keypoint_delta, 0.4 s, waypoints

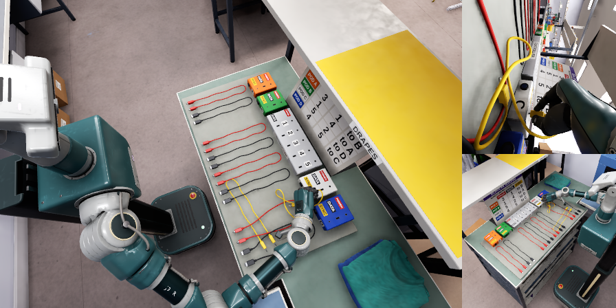R 271 835 176, 74 53 41, -35 -21 91, 0, tips 13 37 124, 16 57 126, 7 45 63, -10 43 56, -22 42 51. Base. Camera 1723, -5 92 38, 100 5 0

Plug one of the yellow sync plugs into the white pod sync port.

R501511500498504498499504498t511529487i507466482m500500500r500500500l500500500
